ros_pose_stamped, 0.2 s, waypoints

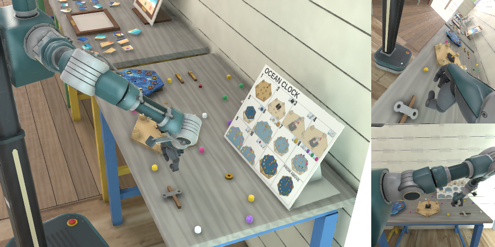R 242 -531 69, 0 -1 -100, 24 97 -1, 15, tips 17 26 106, 17 68 107, 6 43 74, -10 40 66, -22 39 59. Base. Camera -460 -1565 1049, 50 67 -55, 81 -59 0
pose: {position: {x: 0.2418, y: -0.5315, z: 0.0692}, orientation: {x: 0.120, y: 0.993, z: -0.006, w: 0.002}}
gripper: {position: 0.0146}
thumb: {thumb_x: 0.0169, thumb_y: 0.0259, thumb_z: 0.1060}
index: {index_x: 0.0175, index_y: 0.0677, index_z: 0.1072}
middle: {middle_x: 0.0060, middle_y: 0.0433, middle_z: 0.0741}
ring: {ring_x: -0.0100, ring_y: 0.0402, ring_z: 0.0659}
little: {little_x: -0.0218, little_y: 0.0388, little_z: 0.0594}
base: {forward: 0.0000, left: 0.0000, turn_left: 0.000}

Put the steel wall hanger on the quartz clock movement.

pose: {position: {x: 0.2143, y: -0.5733, z: 0.0618}, orientation: {x: 0.127, y: 0.992, z: -0.008, w: -0.015}}
gripper: {position: 0.0148}
thumb: {thumb_x: 0.0168, thumb_y: 0.0264, thumb_z: 0.1057}
index: {index_x: 0.0174, index_y: 0.0681, index_z: 0.1073}
middle: {middle_x: 0.0060, middle_y: 0.0432, middle_z: 0.0733}
ring: {ring_x: -0.0097, ring_y: 0.0403, ring_z: 0.0650}
little: {little_x: -0.0212, little_y: 0.0392, little_z: 0.0588}
base: {forward: 0.0000, left: -0.0004, turn_left: 0.000}
